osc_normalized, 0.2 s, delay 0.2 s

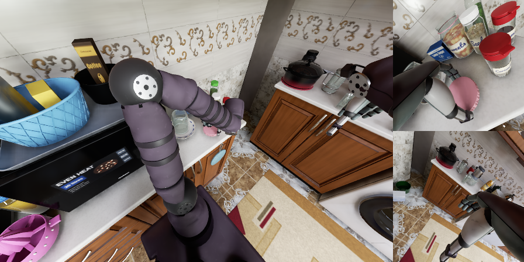R 562 22 297, 0 0 -100, 100 0 0, 114, tips 15 -24 137, 21 109 141, 4 109 141, -13 110 136, -28 111 118. L 411 408 34, 0 -1 -100, -1 -100 1, 85, tips 15 5 140, 25 -94 141, 6 -95 140, -9 -33 63, -22 -33 56. Camera 22 88 595, 42 49 -76, 77 -64 1

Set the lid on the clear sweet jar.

[0.000, 0.000, 0.000, 0.000, 0.000, 0.000, -1.00, 0.000, 0.000, 0.000, 0.000, 0.000, 0.000, 0.000, 0.000, 0.000, 0.000, 0.000, 0.000, 0.000, 0.000, 0.000, 0.018, 0.047, 0.260, 0.002, -0.006, 0.202, -0.24, 0.000, 0.000, 0.000, 0.000, 0.000, 0.000, 0.000, 0.000, 0.000, 0.000, -0.004, -0.011, 0.000, -0.005, -0.013]
